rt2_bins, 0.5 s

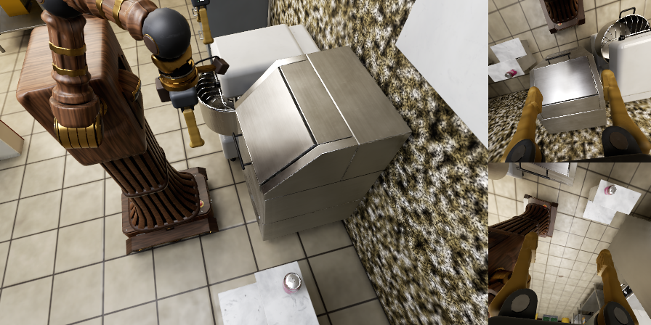R 341 -392 1269, -2 1 -100, 0 -100 -1, 100. L 430 -20 1244, 0 0 -100, 0 100 0, 100. Camera 375 -812 1736, 9 52 -85, 97 -25 -5

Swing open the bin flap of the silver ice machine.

0 128 128 92 128 128 128 0 128 128 92 128 128 128 0
